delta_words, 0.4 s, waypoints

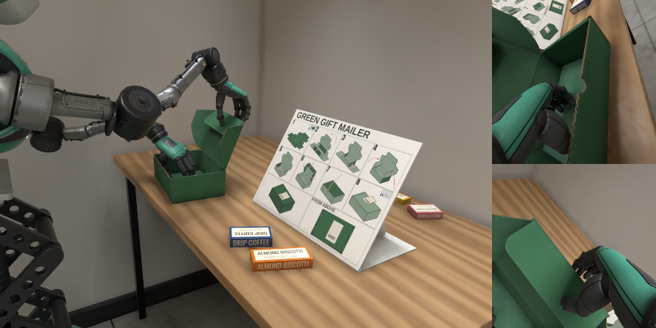R -48 275 1231, 0 100 -2, 72 1 70, 47, tips 15 16 124, 21 78 126, 4 78 126, -13 78 122, -28 80 109. L -224 468 1222, 10 99 13, -86 2 51, 56, tips 13 -13 124, 21 -84 125, 4 -84 125, -12 -84 121, -28 -87 109. Base. Camera 1265, 0 32 95, 100 -1 0

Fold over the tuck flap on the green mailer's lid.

R right 2 down 3 away 2 close 3t499503500i501500500m500500500r500500500l500500500 L right 1 down 1 away 1 tipaway 0 open 10t504511501i501501500m500500500r500500500l500500500 B500500500
